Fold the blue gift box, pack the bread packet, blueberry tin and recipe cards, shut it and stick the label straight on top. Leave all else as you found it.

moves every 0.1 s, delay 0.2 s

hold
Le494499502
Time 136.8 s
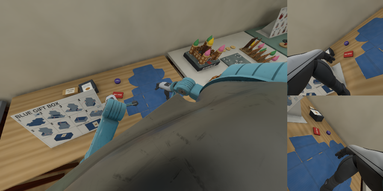C560 R532647334500600500440500580096t515488623i521606624m504606625e601588268 L461632303500600500560500420096t515512623i521394624m504394625e447608220 E463560

Le486497506
Le481496508
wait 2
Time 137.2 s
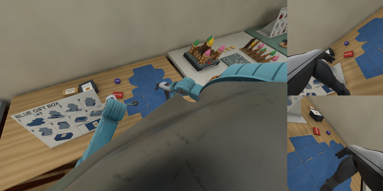C560 R532647334500600500440500580096t515488623i521606624m504606625e601588268 L461632303500600500560500420096t515512623i521394624m504394625e442607222 E463560

hold
B499499500
B496495497
B489489492
B481481486
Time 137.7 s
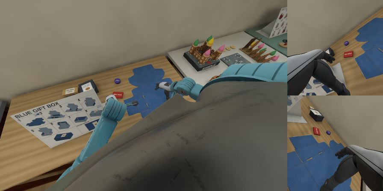C560 R532647334500600500440500580096t515488623i521606624m504606625e601588268 L461632303500600500560500420096t515512623i521394624m504394625e441607223 E463560

B473473482
B467466477
B462461474
B458457471
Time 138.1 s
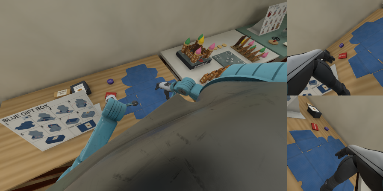C560 R532647334500600500440500580096t515488623i521606624m504606625e599588269 L461632303500600500560500420096t515512623i521394624m504394625e439607222 E463560

B455455469
B453453468
B453453468
B454454468
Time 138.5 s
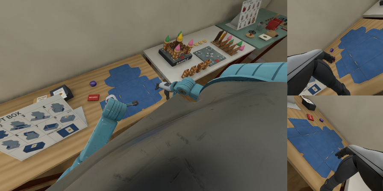C560 R532647334500600500440500580096t515488623i521606624m504606625e601588268 L461632303500600500560500420096t515512623i521394624m504394625e441607223 E463560

B457457470
B461461473
B466465476
B471471480
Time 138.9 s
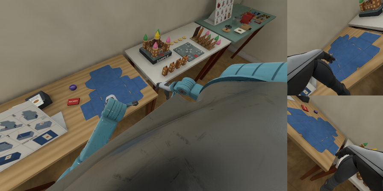C560 R532647334500600500440500580096t515488623i521606624m504606625e601588268 L461632303500600500560500420096t515512623i521394624m504394625e440607223 E463560

B478478484
B485485490
B493493495
hold
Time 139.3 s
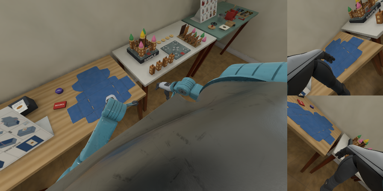C560 R532647334500600500440500580096t515488623i521606624m504606625e600588268 L461632303500600500560500420096t515512623i521394624m504394625e440607223 E463560

hold
hold
hold
hold
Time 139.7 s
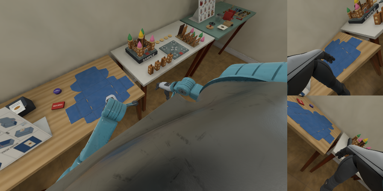C560 R532647334500600500440500580096t515488623i521606624m504606625e602588268 L461632303500600500560500420096t515512623i521394624m504394625e441607223 E463560

hold
hold
R494501504500498499500t500504501i500497501m500496500 L493501501500501500500
R488502510501496499500t500509501i500491501m500491500 L485502501499503500500
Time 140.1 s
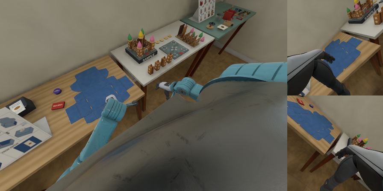C560 R532647334500600500440500580096t515488623i521606624m504606625e601588268 L461632303500600500560500420096t515512623i521394624m504394625e441607223 E463560

R478504518502493498500t500511501i500489501m500488500 L472503503499505499500
R470506524502490497500t500512500i500488500m500488500 L460504504498506499500
R463506529502487497500t500512500i500489500m500488500 L452505505498507499500
R460507532502485497500t500512500i500489500m500488500 L448506505498508499500
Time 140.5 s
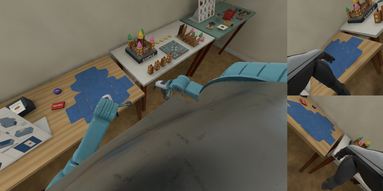C560 R524649340503600502433500574080t515499624i521594626m504595625e596592278 L450633304501600498554498416096t515512623i521394624m504394625e434606221 E463560

R459507533503485497500t500514500i500489500m500488500 L446505506498509499500
R459507533503486497500t500513500i500489500m500488500 L446505505497509499500
R458507532503486497500t500503500i500498500m500499500 L446506505497509499500
R458507533503485497500t501514498i500491499m500495499 L446506505498508499500e468484497
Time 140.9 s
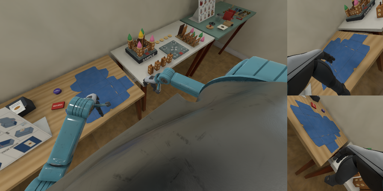C560 R507652354507600507419502559050t515515624i521580626m504580625e583596297 L429635307502600494544494410096t515512623i521394624m504394625e420603218 E463560

R458507533503485497500t500501500i500496500m500496500 L446506505498508499500
R458506532503486497500i500498500m500499500 L446505505498509499500
R461506530503487497500t501512498i500490498m500494499 L446505505498509499500
R467505527503488497500t500499500i500499500m500499500 L446506505498509500500
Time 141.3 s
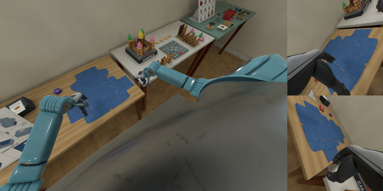C560 R490655368510599512409505540040t515520624i521574625m504576625e564596311 L406638309502599490532490406096t515512623i521394624m504394625e408596218 E463560

R476504521502491498500i500501500 L446506505498508500500
R484503514501494499500 L447506505498508499500
R492502506 L451505505498508499500
L457504505498507500500
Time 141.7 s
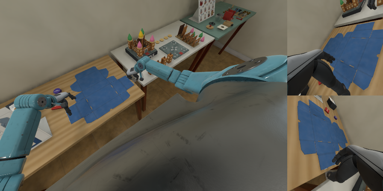C560 R479657377512598516404507528038t515521624i521573625m504574625e549593318 L384641311502599487520487403096t515512623i521394624m504394625e400587223 E463560

L468503503499506500500
L478502501499504500500
L489502500
hold
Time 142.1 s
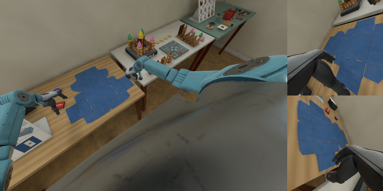C560 R478657377512598516404507527040t515520624i521574625m504574625e548593319 L369642312502599484511484402096t515512623i521394624m504394625e398580232 E463560

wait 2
L500500500
hold
Re500504500 Le498503498
R500499501
